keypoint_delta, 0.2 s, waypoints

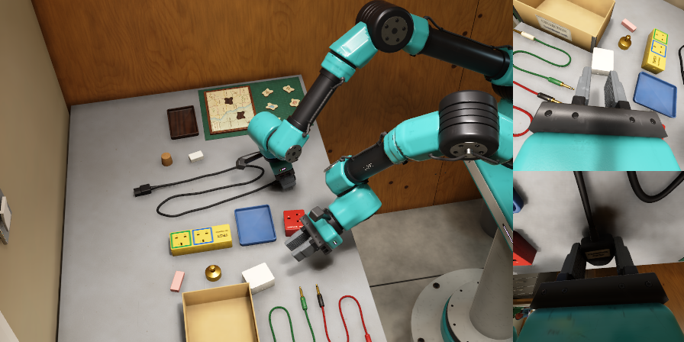R 15 1349 1246, 22 97 7, -26 -1 96, 46. L 31 1289 952, -82 42 -39, -43 -1 90, 25. Camera 1386, -3 73 68, 100 5 0

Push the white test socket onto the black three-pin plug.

R500500500497499509503500490 L473506494485500529517500466
